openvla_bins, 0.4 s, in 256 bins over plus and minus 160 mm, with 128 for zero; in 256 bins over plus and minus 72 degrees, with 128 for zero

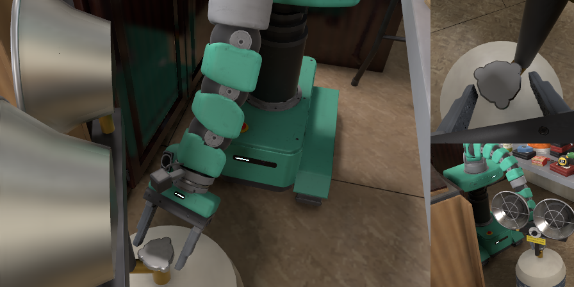R -91 176 680, -39 90 16, -88 -42 22, 70. Camera 1067, 1 -71 -71

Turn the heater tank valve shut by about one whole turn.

128 128 128 128 128 127 102
